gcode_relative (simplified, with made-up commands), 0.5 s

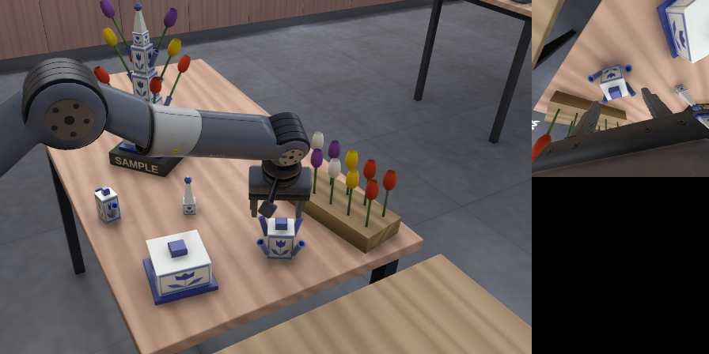R 715 -170 129, 25 27 -93, -73 68 0, 75. Base. Camera 112 -732 759, 59 58 -56, 72 -70 3

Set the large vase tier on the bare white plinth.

G91 G1 X8.4 Y-2.6 Z-14.2 A-1.1 B0.6 C-1.1 S75.1
